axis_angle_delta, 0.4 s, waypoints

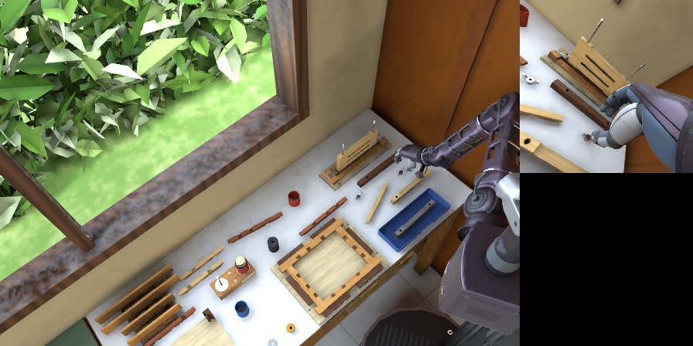R 291 -486 941, 8 -4 -100, 86 -50 9, 32, tips 13 17 104, 20 61 105, 5 62 105, -8 34 55, -18 32 50. Base. Camera 287 491 2397, 28 -46 -85, -92 -37 -10

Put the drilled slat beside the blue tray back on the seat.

position: -4.6 1.5 -6.2; rotation: -0.62 -0.77 0.13 2.9; thumb: 0.0 0.0 0.0; index: 0.0 0.0 0.0; middle: -0.1 0.0 0.0; little: -0.1 0.0 -0.1
base: 0.0 0.0 0.0
